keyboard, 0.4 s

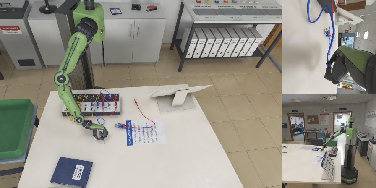R -157 1310 642, 36 63 -68, 89 -2 45, 3, tips 18 33 106, 18 58 108, 6 46 62, -10 43 56. Base. Camera 1358, 6 77 63, 100 -8 0

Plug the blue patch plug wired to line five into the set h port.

> d1 f6 x3 thumb 0 -1 0 middle 0 -1 1
